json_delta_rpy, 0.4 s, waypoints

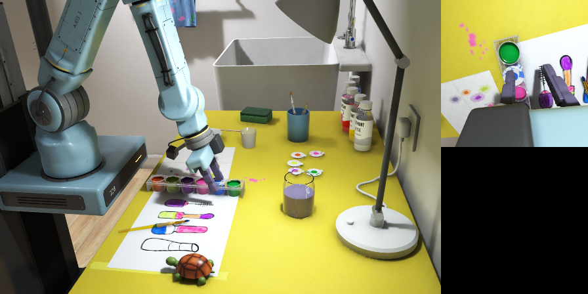R 462 -58 46, 36 -1 -93, -4 -100 0, 43. Camera 650 -877 510, -19 89 -42, 98 18 -6

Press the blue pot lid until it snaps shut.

{"arm": {"position": {"x": -1.5, "y": -2.1, "z": 3.6}, "rotation": {"roll": 0.0, "pitch": 0.7, "yaw": -0.1}}}
